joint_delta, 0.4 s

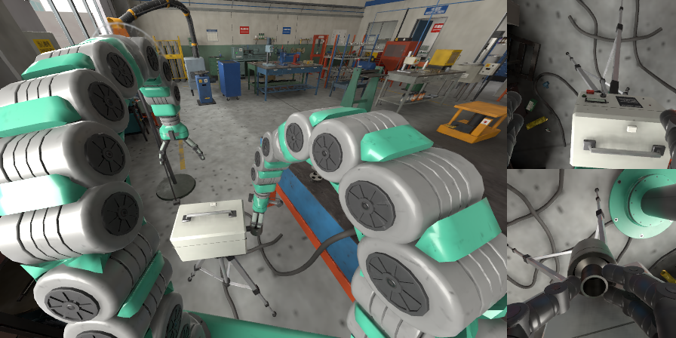R joints -29 7 0 27 9 17 -158, 455 54 113, -6 11 -99, -100 -2 6, 19, tips 0 -18 145, 12 18 146, -12 18 146. L joints 9 6 5 17 -10 32 94, 543 361 329, 0 0 -100, 29 -96 0, 126, tips 0 75 145, 12 -74 147, -12 -74 147. Camera 36 12 704, 78 11 -61, 13 -99 0

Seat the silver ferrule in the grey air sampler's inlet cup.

R499501501501499497500485t500512495i500492497m500490497
